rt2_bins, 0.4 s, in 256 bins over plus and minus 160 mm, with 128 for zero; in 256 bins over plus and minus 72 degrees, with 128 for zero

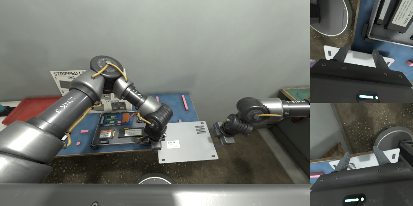R 370 -343 28, 10 4 -99, -99 -7 -10, 70. L 344 -3 32, 10 0 -99, 99 7 10, 70. Base. Head 0 50. Camera 128 0 641, 64 0 -77, 0 -100 0

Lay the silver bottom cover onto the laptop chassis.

0 132 142 150 128 130 128 93 132 142 149 128 130 128 93 128 128 128 128 128
